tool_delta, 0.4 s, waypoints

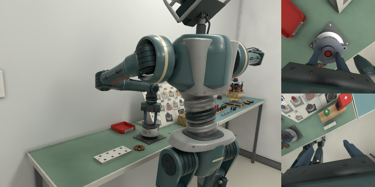R 378 178 1286, 1 100 0, 87 0 50, 97. L 65 405 1143, -3 100 2, 97 3 -24, 47. Base. Camera 503, 0 20 98, 100 -2 0

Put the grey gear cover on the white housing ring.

R500500500 L501499501495498500490 B500500500
